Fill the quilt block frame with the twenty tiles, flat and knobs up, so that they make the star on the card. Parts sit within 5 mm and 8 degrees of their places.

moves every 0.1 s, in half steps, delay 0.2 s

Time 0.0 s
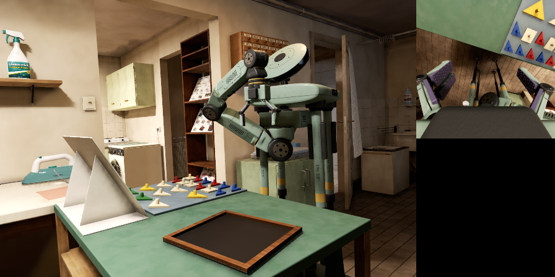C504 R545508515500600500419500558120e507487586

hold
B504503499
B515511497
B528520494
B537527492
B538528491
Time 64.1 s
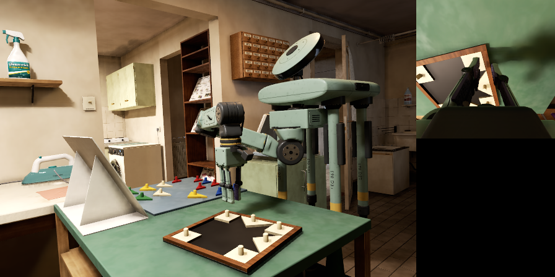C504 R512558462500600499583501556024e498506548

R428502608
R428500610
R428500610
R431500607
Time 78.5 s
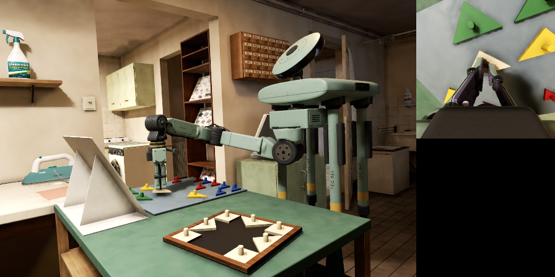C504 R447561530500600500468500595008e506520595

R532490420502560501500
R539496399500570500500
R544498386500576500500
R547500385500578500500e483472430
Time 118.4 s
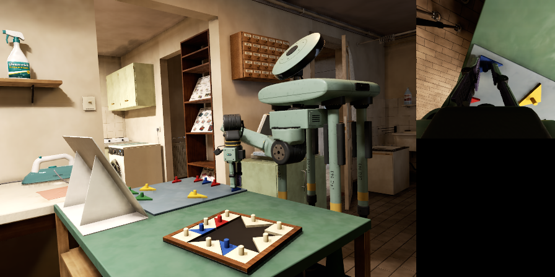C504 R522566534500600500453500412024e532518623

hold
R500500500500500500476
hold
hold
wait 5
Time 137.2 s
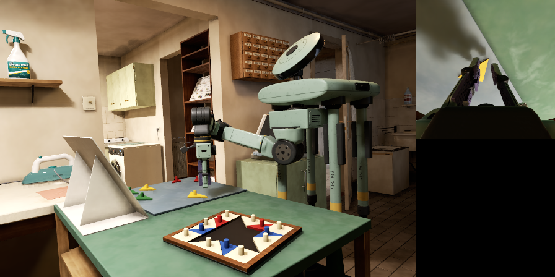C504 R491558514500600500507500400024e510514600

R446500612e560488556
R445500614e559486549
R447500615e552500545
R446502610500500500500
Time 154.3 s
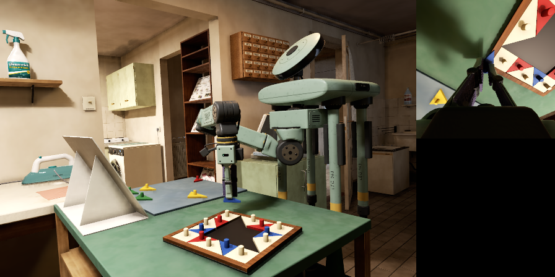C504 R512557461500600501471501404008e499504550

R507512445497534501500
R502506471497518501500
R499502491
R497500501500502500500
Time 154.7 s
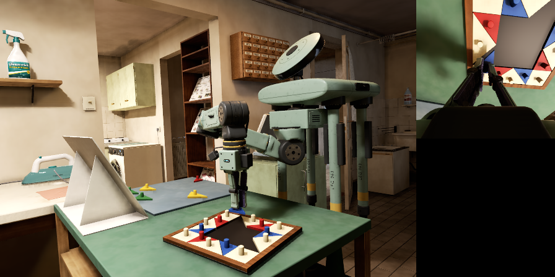C504 R515559444500600501438500422008e500506532

hold
hold
hold
hold
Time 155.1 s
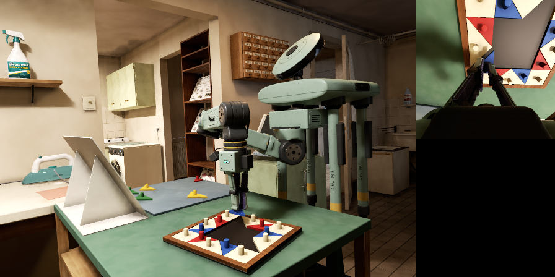C504 R515559443500600500435500424008e500506531

R499510502
R499520502500502500500
R500526500500504500500
R500526500
R500522500
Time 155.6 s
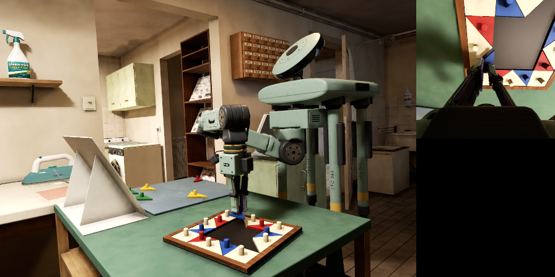C504 R515562443500600500435500424008e500507531

R499516502
R500510504
R502508505
hold
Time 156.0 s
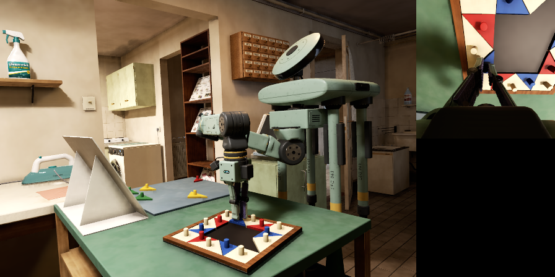C504 R515566443500600500434500425008e499508532

hold
R499500502
hold
R500500500500500500515
hold
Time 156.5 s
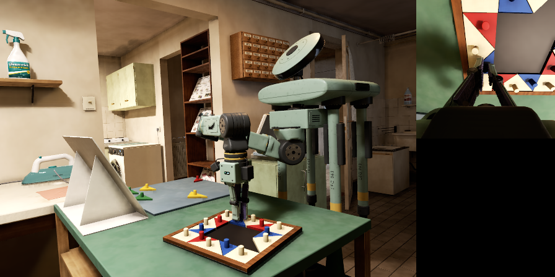C504 R515567444500600500434500425008e499509532

hold
hold
hold
hold
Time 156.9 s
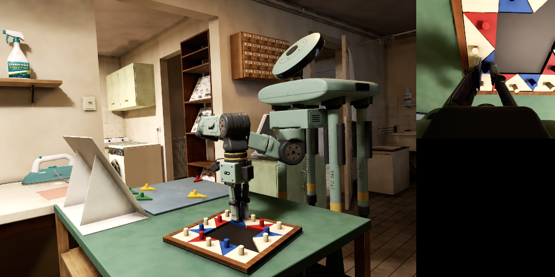C504 R515567444500600500434500425024e499509532

R500498500
R500482500
R499466502
R498464510
R496472522
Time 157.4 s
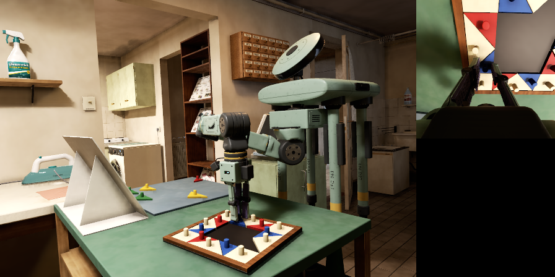C504 R515565444500600500434500425024e499508532

R490480545
R483486568
R477494596e490502596
R473498614e492510614
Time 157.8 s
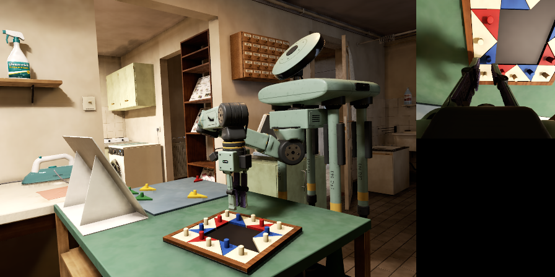C504 R514559448500600500434500425024e499505537

R470500621
R469500625
R470500621
R470500621
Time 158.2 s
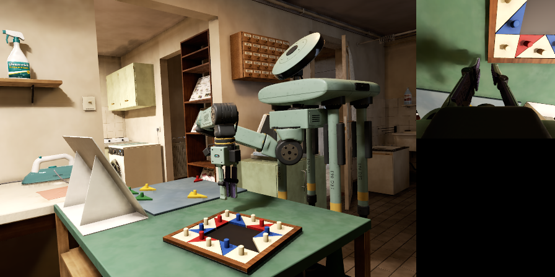C504 R508558474499600499434499425024e499506568

R470500621e534524615
R472502622e540532611
R469502623
R469500623
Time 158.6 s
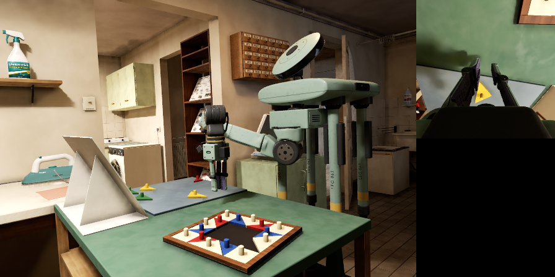C504 R503558497499600499434499425024e504509587

R469500623e578498599
R469500623e586494591
R471500624e587498581
R469500623e591494572
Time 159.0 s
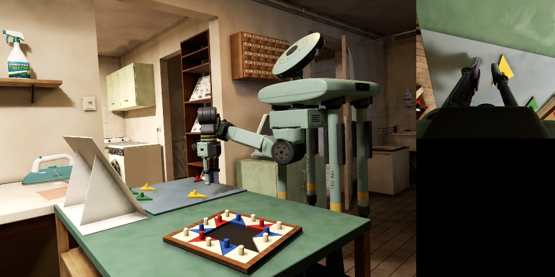C504 R497558523500600499434499425024e518514610

R470500621e583500558
R470500621e582498549
R470500621e579492540
R471500619e569498532
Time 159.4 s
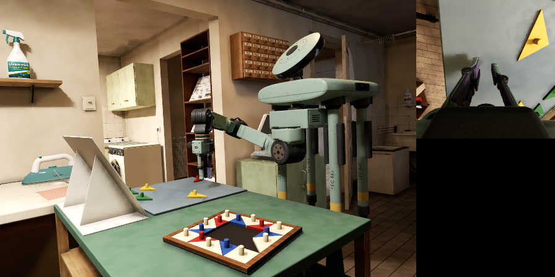C504 R491558549500600500434500425024e537514625

R472504616
R475508602
R480510578e534500512
R486512555e526480503
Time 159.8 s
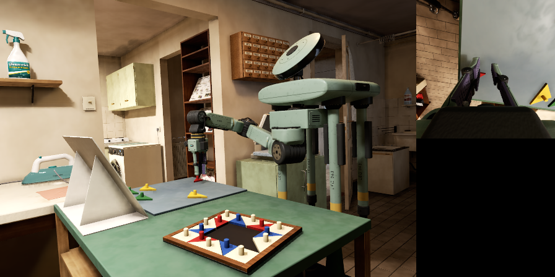C504 R485558574500600499434500425024e552515633

R492506527e515480499
R497502508
hold
hold
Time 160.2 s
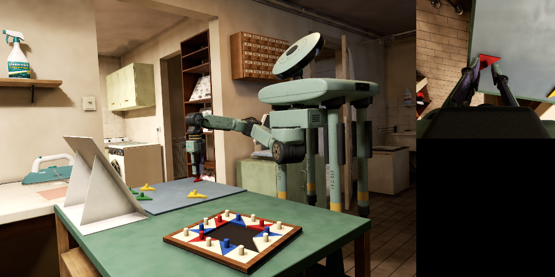C504 R482560587500600500434500425024e558513634

hold
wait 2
R500514500
R502526501
R502530501
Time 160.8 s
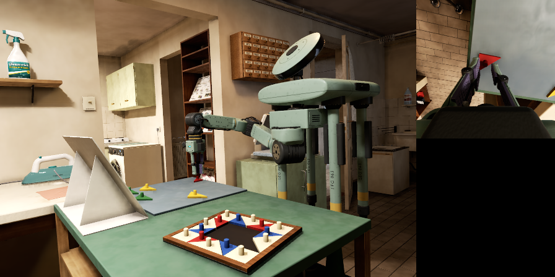C504 R482560587500600500434500425024e558513634

R501522498
R501512498
R500504500
hold
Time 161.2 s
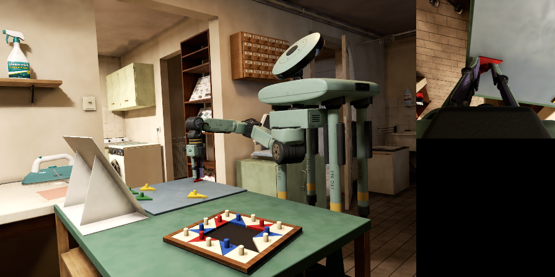C504 R482566587500600500434500425024e558515635

hold
R500500500500500500476
hold
hold
hold
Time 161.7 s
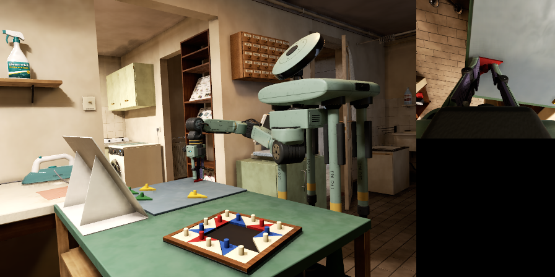C504 R482566587500600500434500425023e558516635

hold
hold
hold
hold
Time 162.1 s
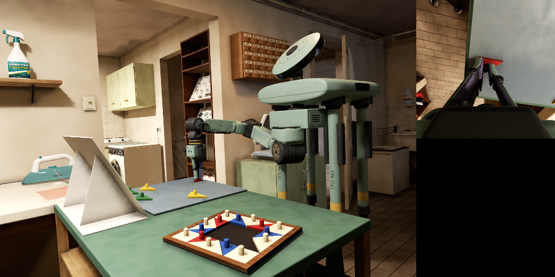C504 R482566587500600500434500425009e558516635

R500496500
R500480500
R501464498500498500500
R502462490500492500500
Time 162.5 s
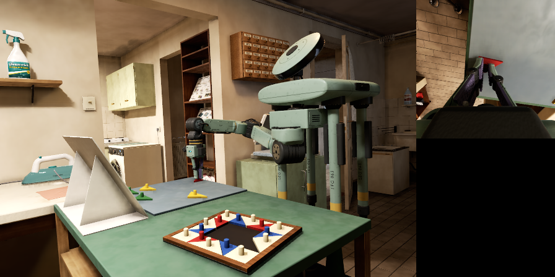C504 R482566587500600500434500425009e558515635

R505470476500482500500
R509478452500466500500
R515486425500454500500
R518494398500444500500
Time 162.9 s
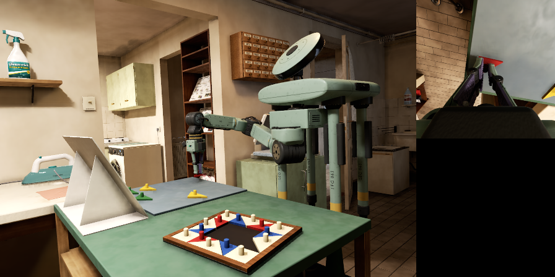C504 R482559585500600500439500421009e557512634

R524498379501436498500
R527500369501430498500
R526500371498432499500
R528500367498432499500
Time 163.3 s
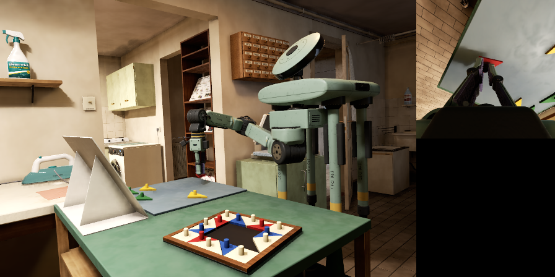C504 R486557564500600501475501403009e546511630

R526500367498432499500
R526500367498430499500
R526500373498434499500
R526500371498434499500e414508404
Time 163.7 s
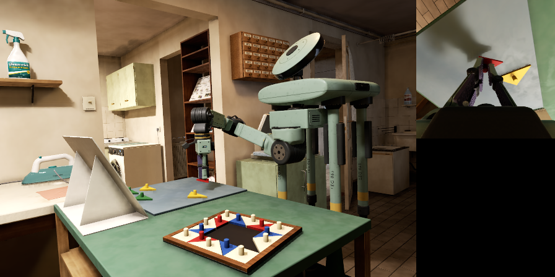C504 R493557533500600501531501405009e523510613

R526500371498434499500
R524502370498432499500
R524500370497432501500
R526500367497432501500
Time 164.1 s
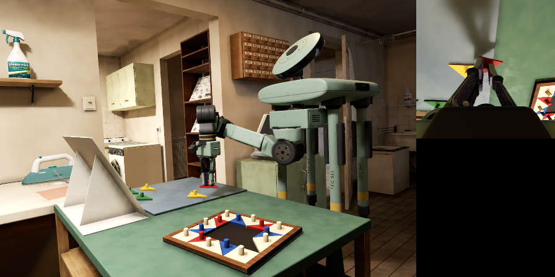C504 R497557509500600501568501427009e509510597

R525500369497432501500
R524500370498432499500
R525500369498432499500
R525500369497432501500
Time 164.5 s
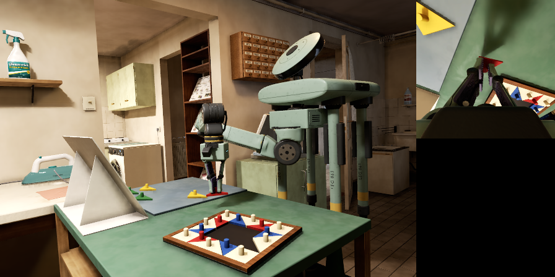C504 R503557481500600501595500469009e498511570

R524500370497434501500
R525500369497432501500
R525502369497432501500
R524500366497432501500
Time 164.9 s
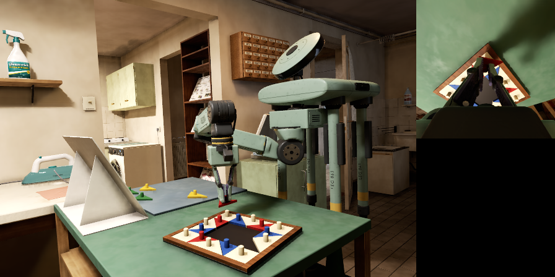C504 R508557453500600501598499519009e496512541

R523500370497434501500
R521504380497438501500
R519508392497444501500
R513512413497456501500
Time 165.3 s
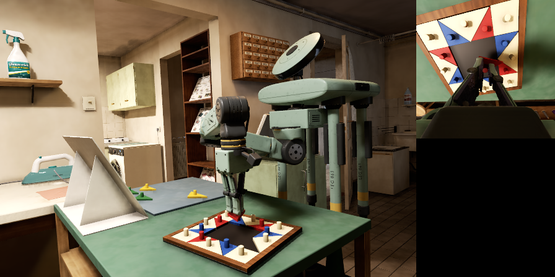C504 R514557425501600501577499564009e504514513

R507512441497472501500
R500508470497486501500
hold
hold
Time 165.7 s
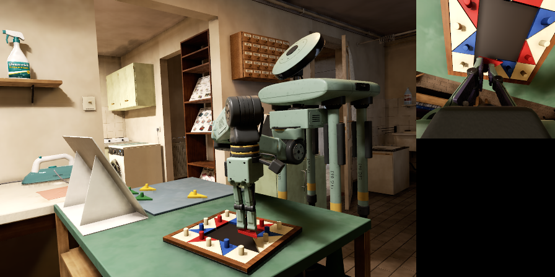C504 R518559407501600501552499585009e515517495

hold
hold
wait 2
R500510500
R498520499500498500500
